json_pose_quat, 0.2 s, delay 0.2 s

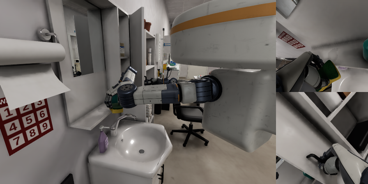R 613 87 1166, 8 99 -11, 100 -8 -1, 0, tips 15 40 124, 21 51 126, 4 48 125, -13 52 121, -28 55 109. L 477 387 1084, 2 1 -100, -14 -99 -1, 43, tips 16 -13 125, 21 -71 125, 4 -71 125, -13 -68 122, -28 -67 109. Camera -251 609 1375, 85 -45 -27, -48 -88 -2
{"right": {"position": [0.613, 0.087, 1.166], "rotation": [0.454, -0.550, -0.504, -0.487], "gripper": 0.000, "thumb": [0.015, 0.040, 0.124], "index": [0.021, 0.051, 0.126], "middle": [0.004, 0.048, 0.125], "ring": [-0.013, 0.052, 0.121], "little": [-0.028, 0.055, 0.109]}, "left": {"position": [0.477, 0.387, 1.084], "rotation": [0.007, -0.997, 0.073, -0.008], "gripper": 0.043, "thumb": [0.016, -0.013, 0.125], "index": [0.021, -0.071, 0.125], "middle": [0.004, -0.071, 0.125], "ring": [-0.013, -0.068, 0.122], "little": [-0.028, -0.067, 0.109]}}

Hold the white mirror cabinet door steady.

{"right": {"position": [0.612, 0.087, 1.166], "rotation": [0.453, -0.550, -0.505, -0.488], "thumb": [0.016, 0.049, 0.121], "index": [0.020, 0.043, 0.123], "middle": [0.004, 0.048, 0.124]}, "left": {"position": [0.416, 0.311, 1.058], "rotation": [0.003, -0.982, 0.189, -0.006], "gripper": 0.028, "thumb": [0.015, -0.019, 0.125], "index": [0.021, -0.069, 0.125], "middle": [0.004, -0.070, 0.125], "ring": [-0.013, -0.067, 0.122]}}
